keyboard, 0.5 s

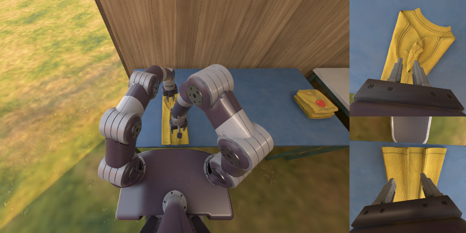R 19 686 297, 0 100 1, -97 0 -23, 66. L -31 669 529, 2 100 -1, 97 -2 23, 29. Base. Head 0 60. Camera 750, 0 87 50, 100 0 0

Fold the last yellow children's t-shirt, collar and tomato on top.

R> d22 r6 s9 i1 q14 j1 x8 L> a47 r9 s42 k1 q14 z3
